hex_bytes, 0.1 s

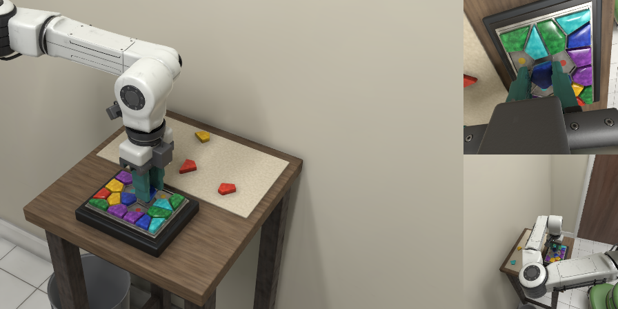R -123 767 841, 0 100 0, -55 0 -84, 30. Base. Camera 836, 3 63 78, 100 -4 0

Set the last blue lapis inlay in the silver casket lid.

8008048057FB7FF80CC05800800800
